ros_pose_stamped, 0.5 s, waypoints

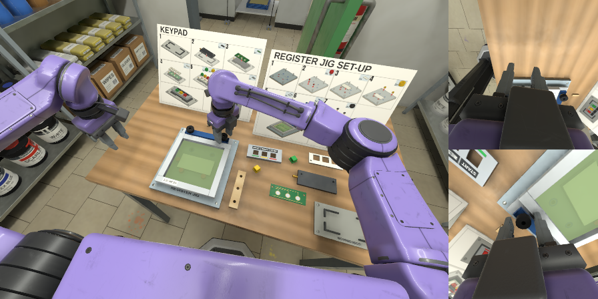R 503 66 943, -1 0 -100, -77 63 0, 42. L 389 375 1012, 0 0 -100, 95 -30 0, 36. Base. Head 8 57. Camera 120 10 1448, 54 7 -84, 14 -99 0
right_pose: {position: {x: 0.5032, y: 0.0660, z: 0.9430}, orientation: {x: 0.428, y: -0.904, z: 0.001, w: 0.003}}
right_gripper: {position: 0.0423}
left_pose: {position: {x: 0.3891, y: 0.3750, z: 1.0124}, orientation: {x: -0.807, y: -0.591, z: -0.001, w: 0.001}}
left_gripper: {position: 0.0355}
base: {forward: 0.0000, left: 0.0000, turn_left: 0.000}
head: {pan: 0.138, tilt: 0.994}

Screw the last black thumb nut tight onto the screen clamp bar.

right_pose: {position: {x: 0.5034, y: 0.0652, z: 0.9428}, orientation: {x: 0.413, y: -0.911, z: 0.002, w: -0.001}}
right_gripper: {position: 0.0000}
left_pose: {position: {x: 0.3890, y: 0.3748, z: 1.0126}, orientation: {x: -0.807, y: -0.591, z: -0.001, w: 0.001}}
base: {forward: -0.0001, left: 0.0000, turn_left: 0.000}
